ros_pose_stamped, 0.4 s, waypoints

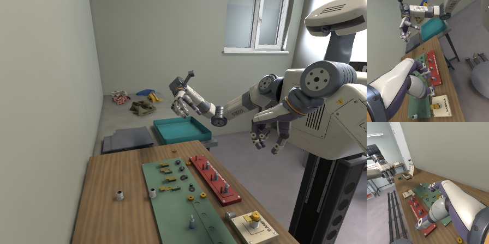R 444 -262 214, -37 71 -60, 79 58 20, 96, tips 15 -12 123, 23 106 124, 6 106 125, -10 40 66, -21 39 60. L 360 80 213, 0 0 -100, -23 97 0, 25, tips 15 -27 124, 24 -67 125, 6 -67 125, -10 -40 66, -21 -39 59. Base. Camera 740 439 457, -32 -88 -35, -94 34 0
right_pose: {position: {x: 0.4440, y: -0.2622, z: 0.2141}, orientation: {x: -0.365, y: -0.817, z: -0.278, w: 0.348}}
right_gripper: {position: 0.0960}
right_thumb: {thumb_x: 0.0151, thumb_y: -0.0123, thumb_z: 0.1230}
right_index: {index_x: 0.0232, index_y: 0.1055, index_z: 0.1243}
right_middle: {middle_x: 0.0059, middle_y: 0.1063, middle_z: 0.1253}
right_ring: {ring_x: -0.0098, ring_y: 0.0397, ring_z: 0.0659}
right_little: {little_x: -0.0215, little_y: 0.0385, little_z: 0.0600}
left_pose: {position: {x: 0.3602, y: 0.0804, z: 0.2126}, orientation: {x: -0.114, y: 0.993, z: 0.002, w: 0.002}}
left_gripper: {position: 0.0250}
left_thumb: {thumb_x: 0.0151, thumb_y: -0.0268, thumb_z: 0.1240}
left_index: {index_x: 0.0238, index_y: -0.0666, index_z: 0.1254}
left_middle: {middle_x: 0.0063, middle_y: -0.0668, middle_z: 0.1251}
left_ring: {ring_x: -0.0095, ring_y: -0.0405, ring_z: 0.0658}
left_little: {little_x: -0.0215, little_y: -0.0392, little_z: 0.0594}
base: {forward: 0.0000, left: 0.0000, turn_left: 0.000}

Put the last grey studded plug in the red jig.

right_pose: {position: {x: 0.5252, y: -0.1195, z: 0.1727}, orientation: {x: -0.328, y: -0.863, z: -0.225, w: 0.311}}
right_thumb: {thumb_x: 0.0149, thumb_y: -0.0120, thumb_z: 0.1231}
right_index: {index_x: 0.0226, index_y: 0.1056, index_z: 0.1243}
right_middle: {middle_x: 0.0055, middle_y: 0.1063, middle_z: 0.1253}
right_ring: {ring_x: -0.0098, ring_y: 0.0397, ring_z: 0.0658}
right_little: {little_x: -0.0213, little_y: 0.0385, little_z: 0.0598}
left_pose: {position: {x: 0.3602, y: 0.0806, z: 0.2124}, orientation: {x: -0.114, y: 0.993, z: 0.001, w: 0.002}}
left_gripper: {position: 0.0252}
left_thumb: {thumb_x: 0.0152, thumb_y: -0.0265, thumb_z: 0.1240}
left_index: {index_x: 0.0242, index_y: -0.0673, index_z: 0.1253}
left_middle: {middle_x: 0.0063, middle_y: -0.0673, middle_z: 0.1250}
left_ring: {ring_x: -0.0095, ring_y: -0.0405, ring_z: 0.0653}
left_little: {little_x: -0.0213, little_y: -0.0392, little_z: 0.0594}
